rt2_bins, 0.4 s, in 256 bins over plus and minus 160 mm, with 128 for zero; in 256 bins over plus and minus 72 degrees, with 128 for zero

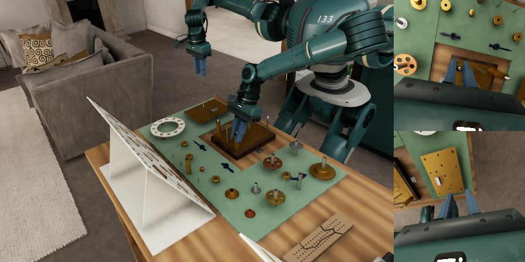R 389 -284 169, -1 0 -100, 0 -100 0, 28. L 489 48 71, 36 0 -93, 1 -100 0, 14. Base. Camera 976 634 621, -42 -72 -56, -82 56 -10

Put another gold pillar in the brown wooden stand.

0 128 128 128 128 128 128 190 128 128 128 128 128 128 166 128 128 128
